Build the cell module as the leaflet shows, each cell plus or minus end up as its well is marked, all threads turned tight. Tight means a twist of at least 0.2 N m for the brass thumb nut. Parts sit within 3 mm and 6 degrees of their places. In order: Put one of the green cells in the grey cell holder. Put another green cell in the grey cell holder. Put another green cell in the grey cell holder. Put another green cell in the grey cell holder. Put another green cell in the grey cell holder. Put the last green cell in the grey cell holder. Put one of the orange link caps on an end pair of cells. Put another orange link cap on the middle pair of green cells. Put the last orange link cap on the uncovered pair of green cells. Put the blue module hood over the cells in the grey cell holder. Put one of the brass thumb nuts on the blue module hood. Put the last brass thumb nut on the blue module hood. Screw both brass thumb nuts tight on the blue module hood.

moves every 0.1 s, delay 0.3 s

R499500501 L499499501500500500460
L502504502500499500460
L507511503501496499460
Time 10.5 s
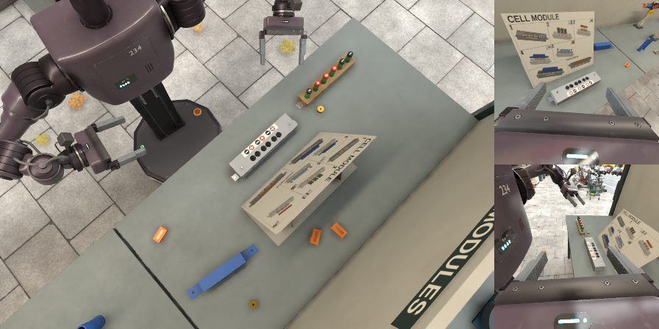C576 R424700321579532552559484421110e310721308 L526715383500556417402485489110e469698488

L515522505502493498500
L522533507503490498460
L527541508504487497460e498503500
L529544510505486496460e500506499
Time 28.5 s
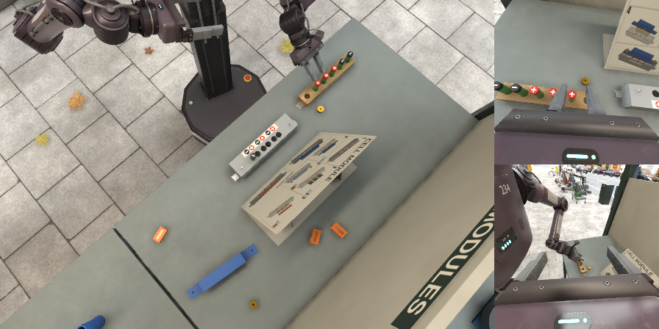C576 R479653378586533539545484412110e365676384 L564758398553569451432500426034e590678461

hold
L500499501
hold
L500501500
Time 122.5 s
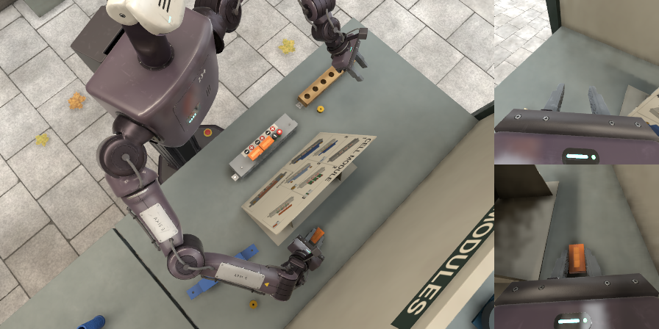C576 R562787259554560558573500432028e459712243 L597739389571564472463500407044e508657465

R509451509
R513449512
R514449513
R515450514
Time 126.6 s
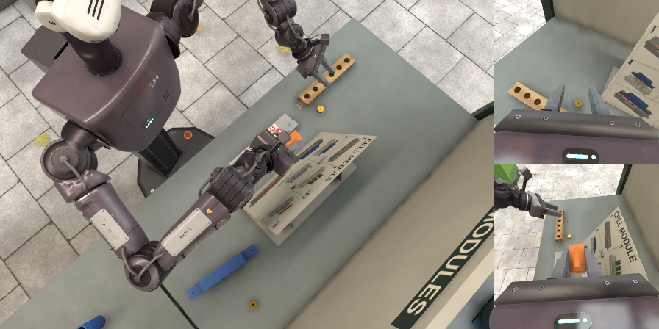C576 R532705320557561555570500428028e441695238 L570739385571565472463499407044e481658461

hold
hold
hold
R497507504
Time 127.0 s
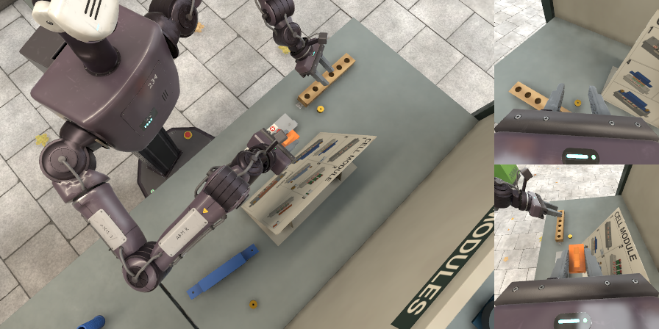C576 R529704320557561555570500428028e441694237 L568738385571564472463500407044e480657461

R496516508
R497527515
R498538520
R498544523
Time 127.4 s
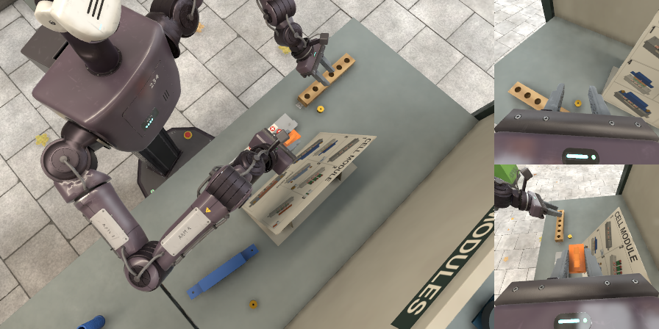C576 R530706321557561555570500428028e441695238 L568739385571564472463500407044e480657461

R497546524500501499500
R496546524
R496546525
R496546525
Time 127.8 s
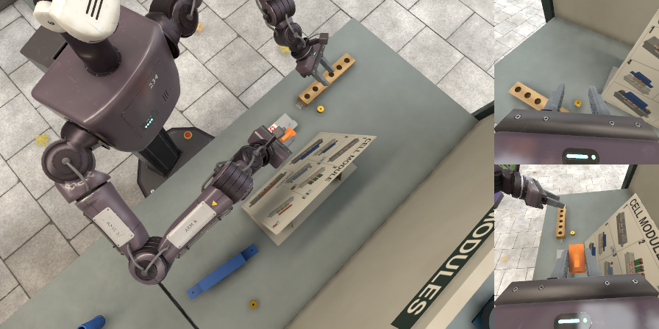C576 R529719328557561555570500428028e440704241 L568739385571564472463500407044e480657461

R497546523500501500500
R497543520
R497537516
R498527509
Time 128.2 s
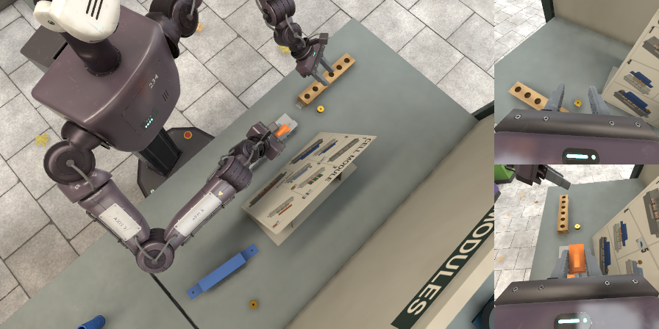C576 R528743341557561555569500428028e439715247 L568738385571564472463500407044e480657461

R498516504
R498511501
R498508500
R499504499
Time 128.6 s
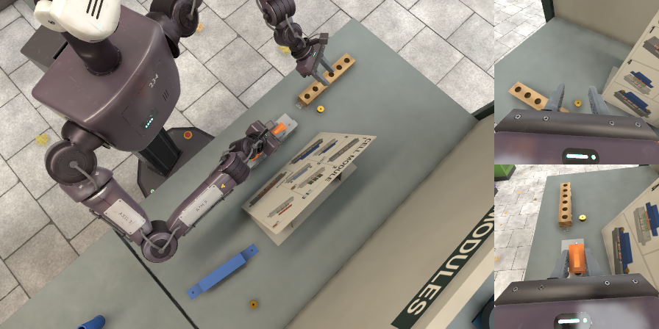C576 R528760348558561554569500427028e437722252 L568739385571564472463500407044e480657461

R499501499
hold
hold
hold
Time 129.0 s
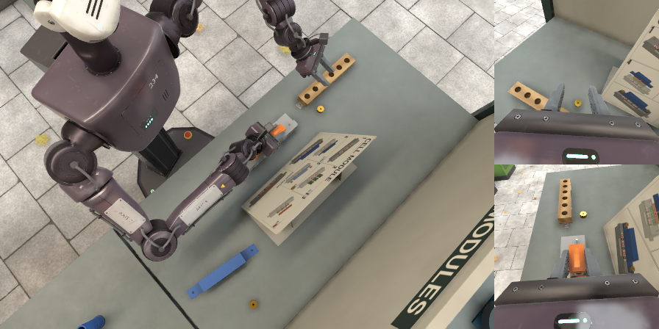C576 R528764348558561554569500427028e437723253 L568739385571564472463500407044e480657461

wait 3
R498501499501499500500
R498503499
R498506499
R498508499
R498508499
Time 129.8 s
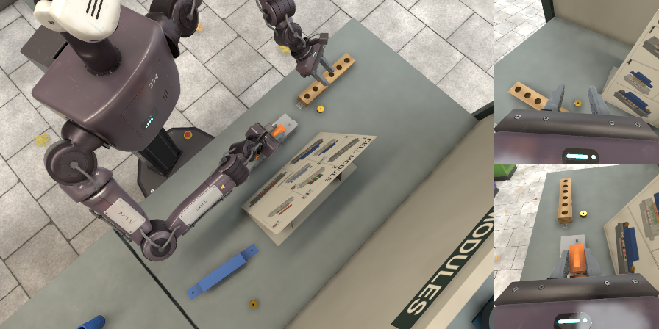C576 R528765348557560555569500428028e437723253 L568739385571564472463500407044e480657461

R499507500
hold
hold
hold
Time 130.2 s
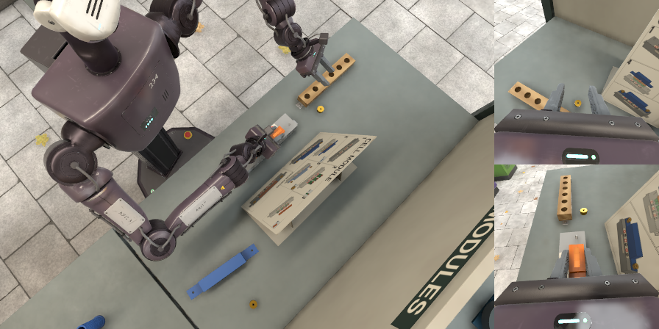C576 R527768348557560555569500428028e436724253 L568739385571564472463500407044e480657461

R498500500500500500516
hold
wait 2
R499500499
hold
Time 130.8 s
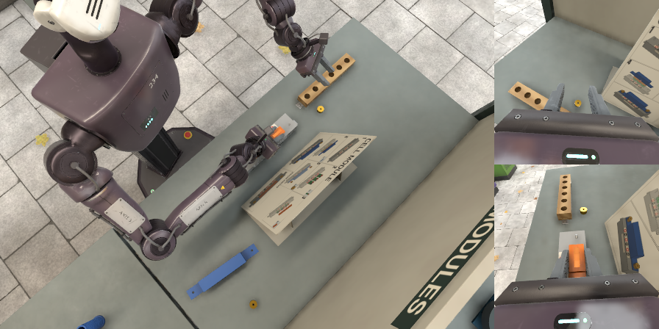C576 R528769348557560555569500428028e436724253 L568739385571564472463500407044e480657461

R499495499
R497489499
R494481495
R490475489
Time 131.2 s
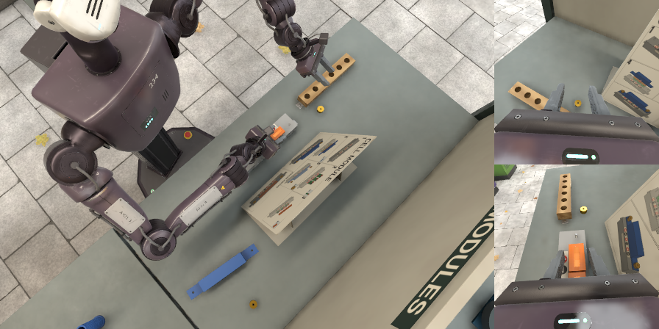C576 R528769348557560555569500428044e436724253 L568739385571564472463500407044e480657461

R484477481500500500514e487494484
R476485472499501500500
R470495465499502501500
R468501460500502501500
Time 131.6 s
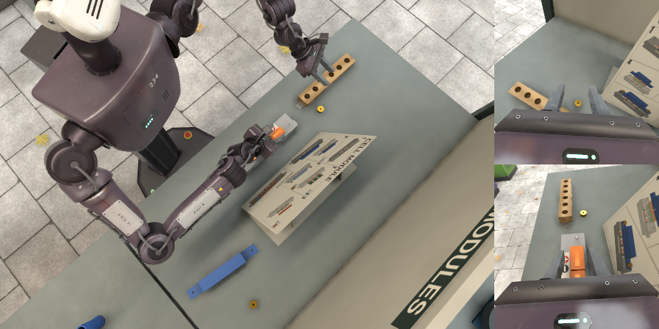C576 R525762346557560555569500428044e435722250 L568739385571564472463500407044e480657461

R467504458500502501500
R466506459499502501500
R466506459499502501500
R467505459499502501500
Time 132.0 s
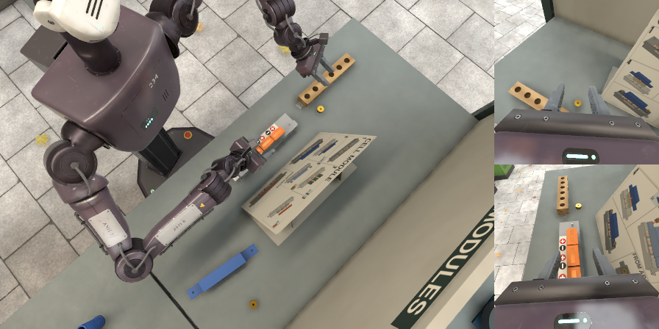C576 R514758331558561553567500426058e420718238 L568738385571564471463500407044e480657461

R469504458499502501500
R470505457499502501500
R475505454499502501500
R481505452
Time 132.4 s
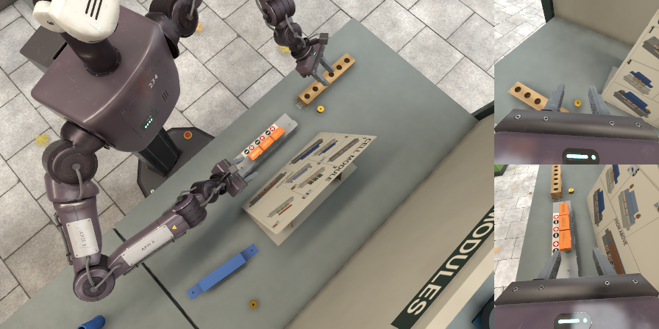C576 R499761312559563550565500424058e400710229 L568738385571564472463500407044e480657461

R486504450500501501500
R488504448499502501500
R490504448499502501500
R490504448500502501500
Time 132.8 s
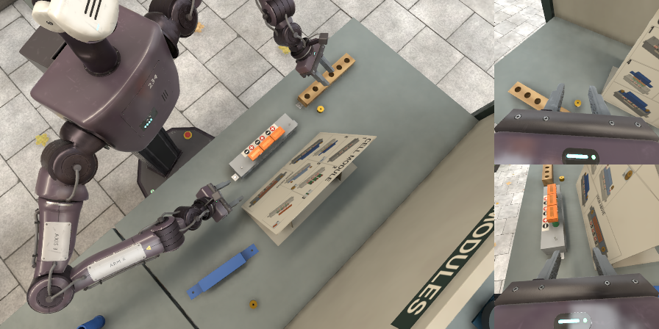C576 R489763291559565548563500422058e382698225 L568738385571564472463500407044e480657461

R490504448499502501500
R489504448499502501500
R490504448499502501500
R490504448
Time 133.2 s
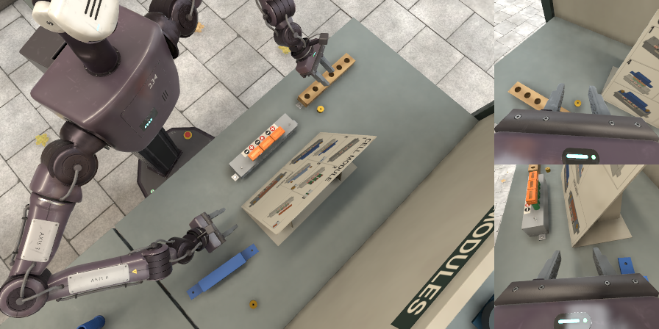C576 R484765268560566546560501420058e374689225 L568738385571564472463500407044e480657461

R490504450499501501500
R491504454499502501500
R493503464
R495501476
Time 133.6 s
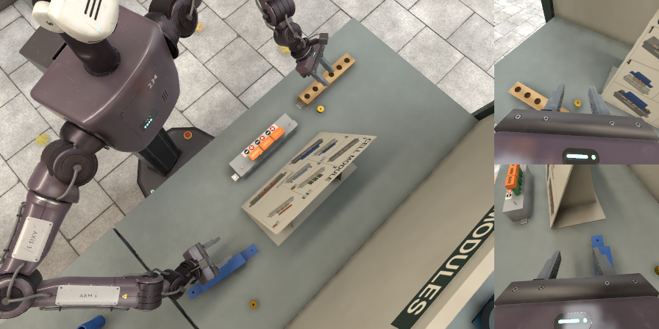C576 R480767244560567543558500419058e371685226 L568738385571564472463500407044e480657461

R497500487
hold
hold
hold
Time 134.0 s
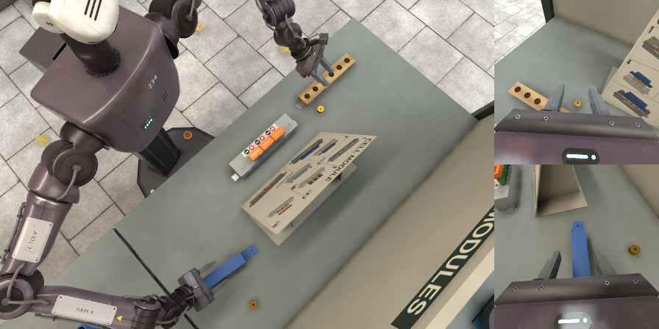C576 R477768228560568542557500418058e372686225 L568738385571564472463500407044e480657461

hold
hold
hold
R500500501
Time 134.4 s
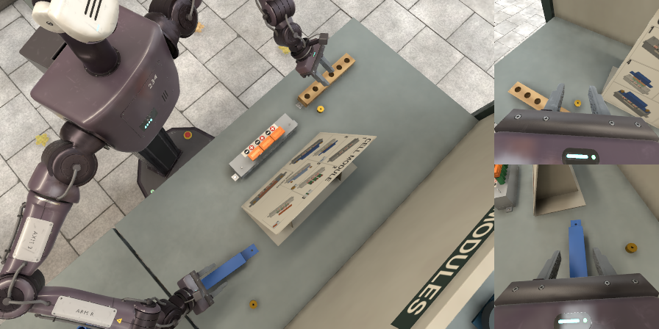C576 R477768227560568542557500418058e372686225 L568738385571564472463500407044e480657461

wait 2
R499499501
hold
R499502501
R502513502
R504525504499501500500
R505526504
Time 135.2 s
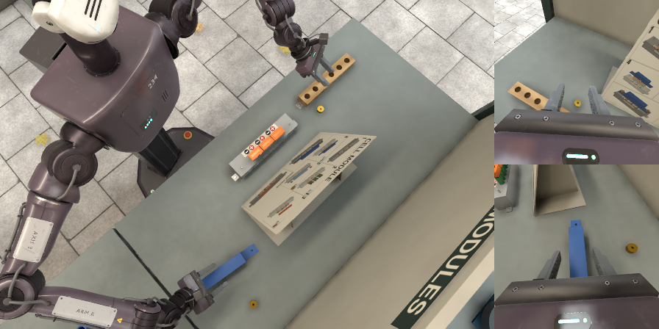C576 R477769227560568542557500418058e372686225 L568738385571564472463500407044e480657461

R503521504500500500500
R501513502
R500506501
R500502501
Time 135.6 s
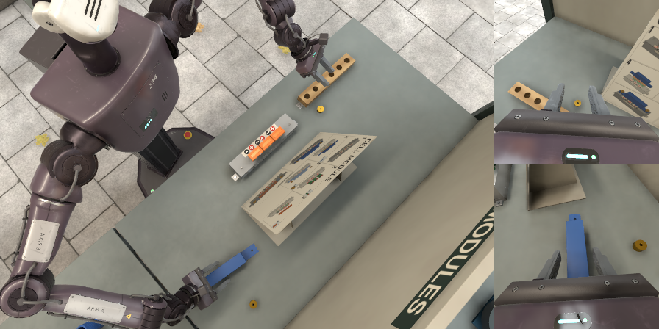C576 R479778228560569541556500417058e375691225 L568738385571564472463500407044e480657461

hold
hold
R499499501500500500460
R499499501500500500460
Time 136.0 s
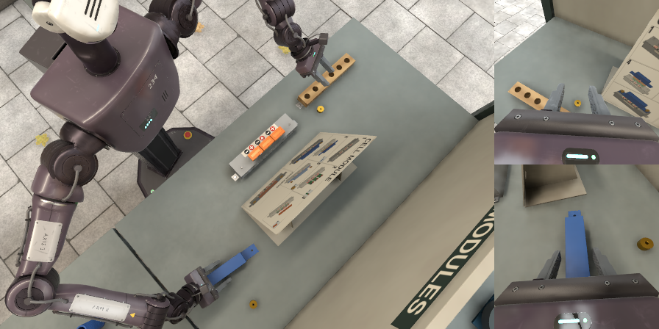C576 R480781229560569541557500418058e377693225 L568738385571564472463500407044e480657461

R499500500500500500460
hold
R500499501500500500460
R500499501500500500461
hold
R499499500
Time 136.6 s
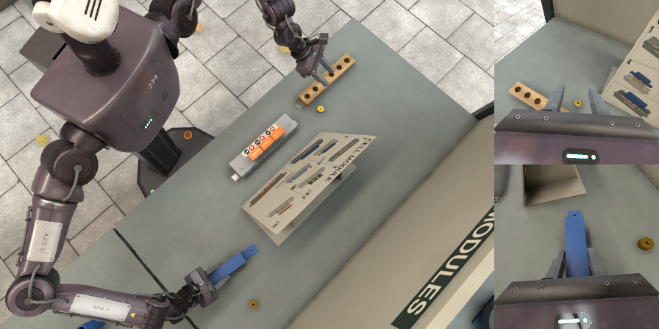C576 R480782229560569541557500418038e377693225 L568738385571564472463500407044e480657461

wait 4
R499492500
R498485501
R496477506
R493472511
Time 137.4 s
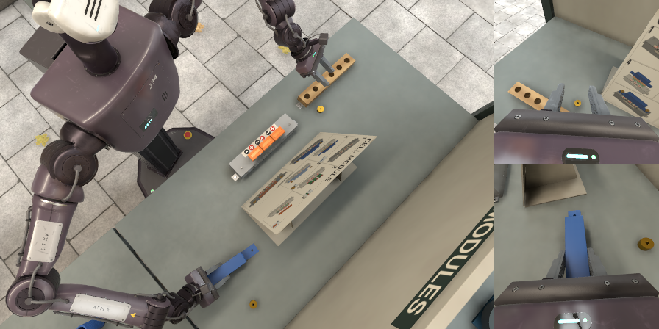C576 R480782229560569541557500418038e377693225 L568738385571564472463500407044e480657461

R487475521499499499500
R481482532498498498500
R477489539498498498500
R474493543499498499500
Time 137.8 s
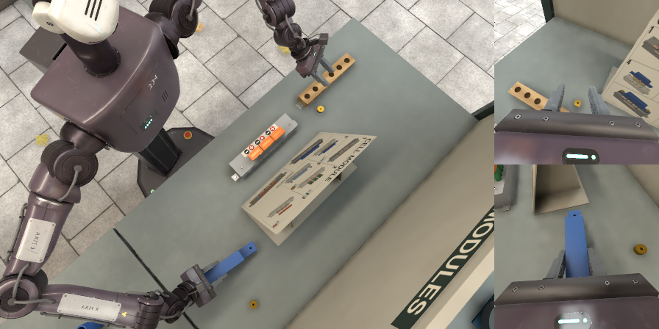C576 R478773231560569541556500417038e373688225 L568738385571564472463500407044e480657461

R473495545499498499500
R475495544499497498500
R484493542499497498500
R495490539
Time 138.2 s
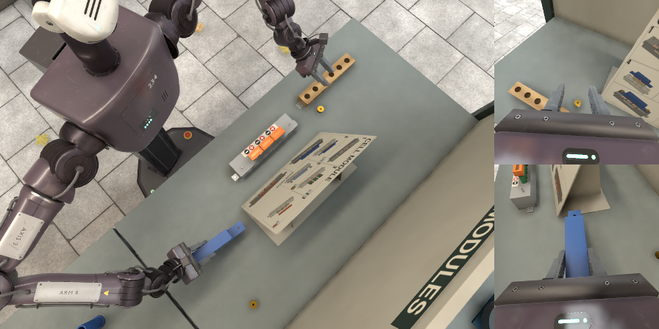C576 R467767249560569541559496419038e363677228 L568738385571564472463500407044e480657461

R510486536499499499500
R524482532
R532480530
R535479530500499500500
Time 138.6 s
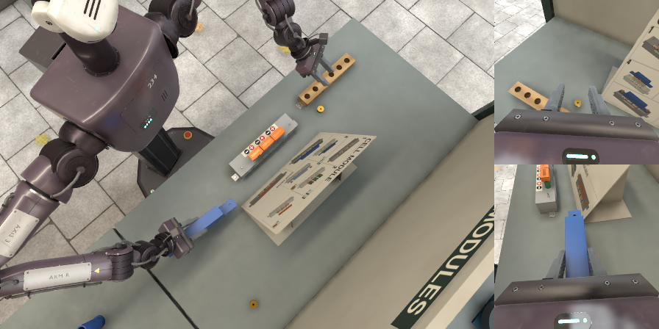C576 R462763268560568541561494421038e360670230 L568738385571564472463500407044e480657461

R536479529e532534489
R536479529499499499500
R534481531
R532485534
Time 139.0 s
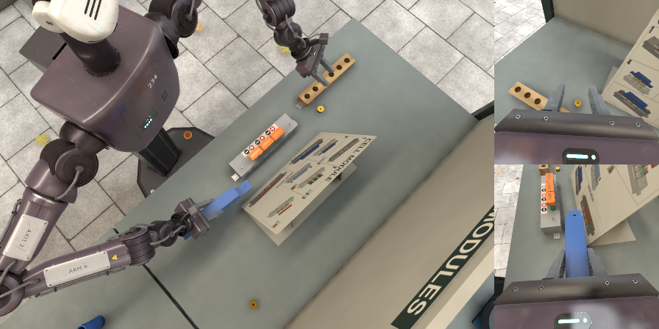C576 R477755281560568541562493422038e367681227 L568738385571564472463500407044e480657461

R529491537499499498500
R526497541498498498500
R524501544498498498500e554525510
R523502545498498498500
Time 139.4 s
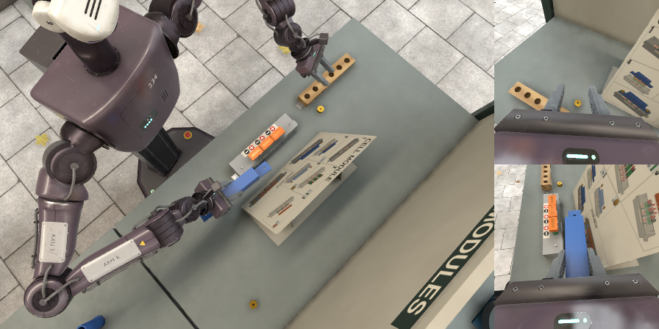C576 R493747296561568541563491423038e386696224 L568739385571564472463500407044e480657461

R522503545498498498500
R522504545499498498500
R521505544499498498500
R520505542498498498500
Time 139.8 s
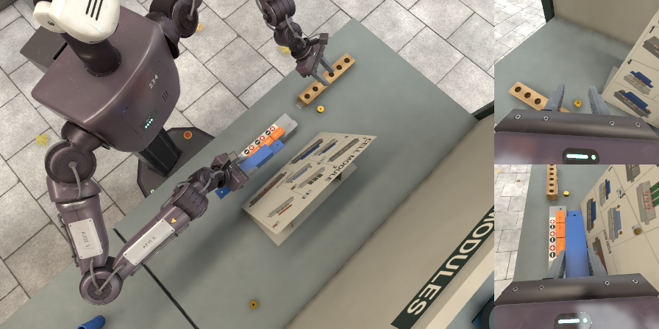C576 R504748316561568541565487425038e409708229 L568739385571564472463500407044e480657461

R516507534499498499500
R512509525499498499500
R506508513
R501506505
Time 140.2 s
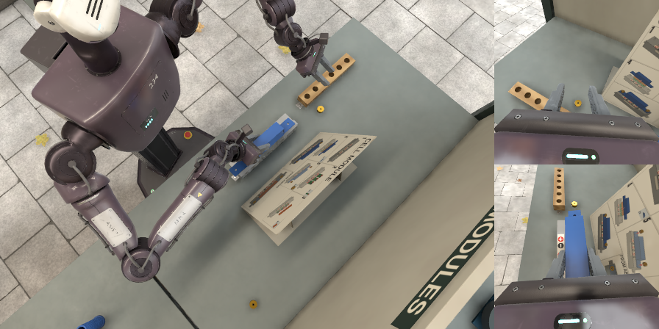C576 R514751335561568541567484427038e429715240 L568739385571564472463500407044e480657461

R498507501
R498508500
R498505499
hold
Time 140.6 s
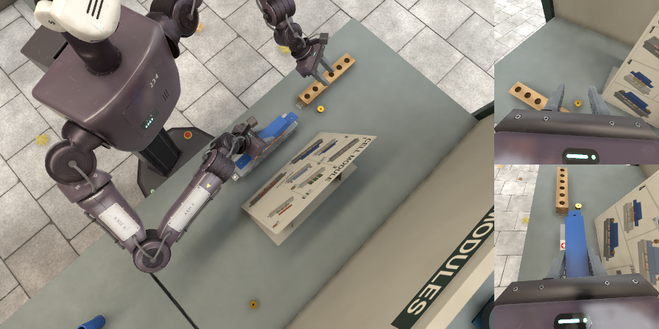C576 R517755341561568541568482428038e434718246 L568739385571564472463500407044e480657461

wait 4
R499499499
hold
hold
R498499499
